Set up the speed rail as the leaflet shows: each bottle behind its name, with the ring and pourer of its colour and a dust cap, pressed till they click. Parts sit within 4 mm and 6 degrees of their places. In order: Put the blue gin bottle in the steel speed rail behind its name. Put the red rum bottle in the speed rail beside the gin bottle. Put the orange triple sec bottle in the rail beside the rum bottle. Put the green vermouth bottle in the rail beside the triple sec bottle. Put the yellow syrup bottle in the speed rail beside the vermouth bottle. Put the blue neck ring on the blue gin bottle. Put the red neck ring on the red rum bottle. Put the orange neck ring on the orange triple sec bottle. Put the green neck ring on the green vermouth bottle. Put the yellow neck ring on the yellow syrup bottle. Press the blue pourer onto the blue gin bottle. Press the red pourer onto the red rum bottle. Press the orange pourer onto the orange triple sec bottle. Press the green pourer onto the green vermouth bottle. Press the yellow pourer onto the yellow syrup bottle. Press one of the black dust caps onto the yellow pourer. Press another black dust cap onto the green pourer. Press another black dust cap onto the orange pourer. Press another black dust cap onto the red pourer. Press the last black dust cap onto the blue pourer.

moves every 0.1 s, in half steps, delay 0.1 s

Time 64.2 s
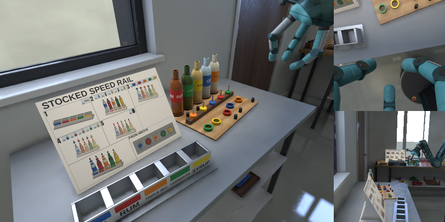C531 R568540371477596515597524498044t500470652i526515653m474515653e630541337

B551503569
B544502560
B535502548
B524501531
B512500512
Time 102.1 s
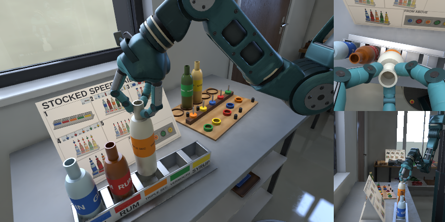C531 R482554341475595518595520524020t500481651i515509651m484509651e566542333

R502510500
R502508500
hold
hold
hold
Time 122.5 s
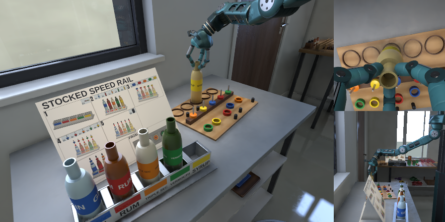C531 R533572472485598514599514509020t500481651i516509651m484509651e580508403

R500436496t500510496i488493494m512493494
R499418482500502500500t500511495i486492492m514492493
R497412464500506500500t500512494i485491491m514492492
R494428440500514500500
R490446419500522500500
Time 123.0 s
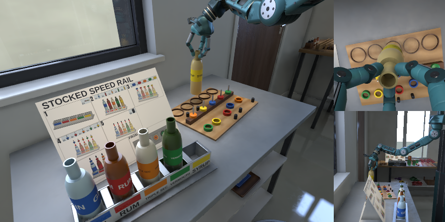C531 R533555467485598515599514506020t500482651i515509651m485509651e580516397

R489458403498526498500
R488462393498528498500
R488470389498522498500
R490478386
R490486386498500498500
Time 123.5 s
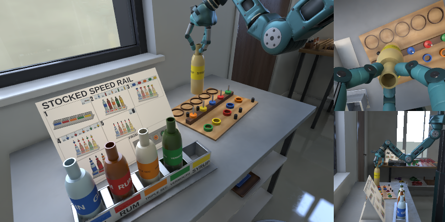C531 R530546442489598517598513486020t500482651i515509651m485509651e578531380

R490492386498494498500
R488498387498490498500
R487500385498486498500
R487502385498486498500
R488502387496488500500
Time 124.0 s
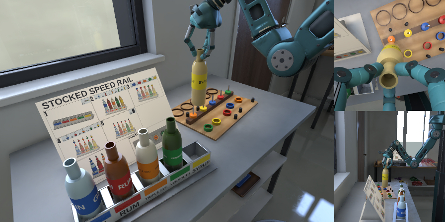C531 R527545412489598516599512493020t500482651i515509651m485509651e578540365

R488502387496488500500
R486500387498488498500
R482502387498490498500
R478502389498494498500
R476504397
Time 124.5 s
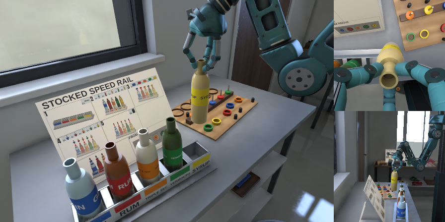C531 R523546383489599513599511502020t500482651i515509651m485509651e578545351

R475504408
R479508429498500500500
R484514451
R492522475
R499528490
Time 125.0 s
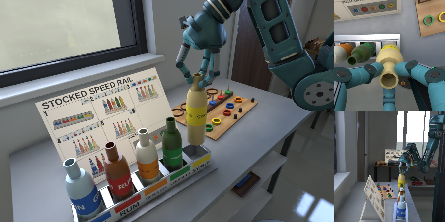C531 R518549364490599512599510502020t500482651i515509651m485509651e580546342

R502524498
R502518500
R500512500
R500512500
hold
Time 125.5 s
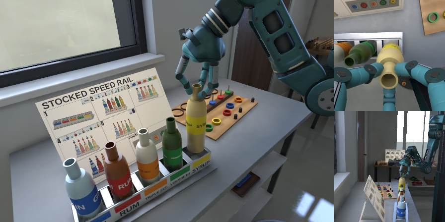C531 R517555364489599512599510502020t500482651i515509651m485509651e584548340

R502500500
hold
hold
R498500500
R494508498
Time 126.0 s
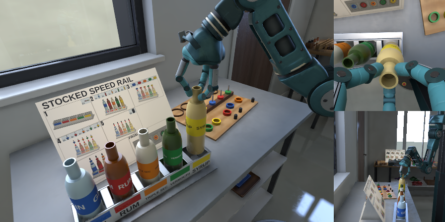C531 R518556364489599512599510502020t500482651i515509651m485509651e585548340

R496526498
R500542498
R502554500
R502556500
R502546500
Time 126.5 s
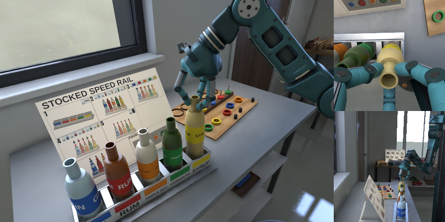C531 R517567364490599512599510502020t500482651i515509651m485509651e591549337

R502530500
R500512500
hold
hold
hold
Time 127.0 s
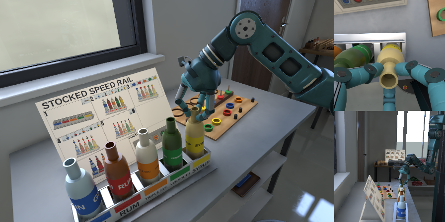C531 R517573364490599512599510502020t500482651i515509651m485509651e594550336

hold
hold
R502498498i486492492m515492491
hold
R504498500
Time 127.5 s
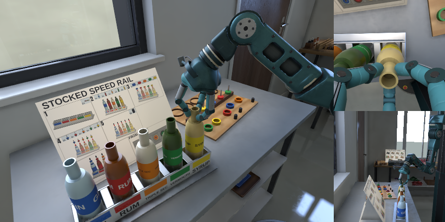C531 R517573364489599512599510502020t500482651i515509651m485509651e594550336

R504498500
R504500500
R502502500
R500506500t500509496i489494494m511494494
Rt500503499i496498498m504498498
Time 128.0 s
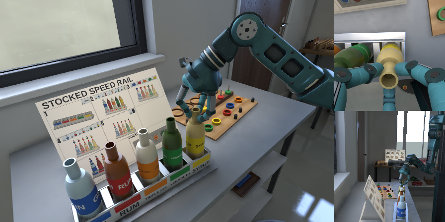C531 R517573364489599512599511502019t500482651i515509651m485509651e595550336

R502502498t500499500i501500500m499500500
R502500500t500499500m499501500
R500496500t500498500i501501500m498501500
R500484500t500498500i502501500m498501500
R500466500t500494500i505503500m495503500
